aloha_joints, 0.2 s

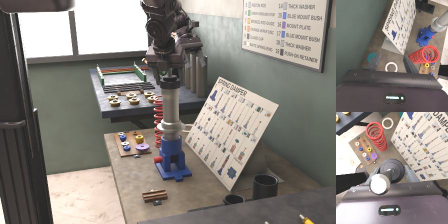R joints 89 39 -120 110 -33 -6 -102, 432 -38 317, 12 45 -89, 97 -26 0, 68. L joints 69 66 -98 82 -36 20 -131, 545 315 301, 30 -51 -81, -86 -50 0, 66. Torso joints 943. Base. Camera 424 -1138 575, 0 95 -31, 100 -1 -3
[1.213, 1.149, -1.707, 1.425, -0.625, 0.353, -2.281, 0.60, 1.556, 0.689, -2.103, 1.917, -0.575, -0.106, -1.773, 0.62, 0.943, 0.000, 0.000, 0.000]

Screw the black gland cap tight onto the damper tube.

[1.213, 1.149, -1.707, 1.426, -0.625, 0.352, -2.281, 0.60, 1.503, 0.701, -2.058, 1.990, -0.596, -0.334, -1.487, 0.50, 0.943, 0.000, 0.000, 0.000]
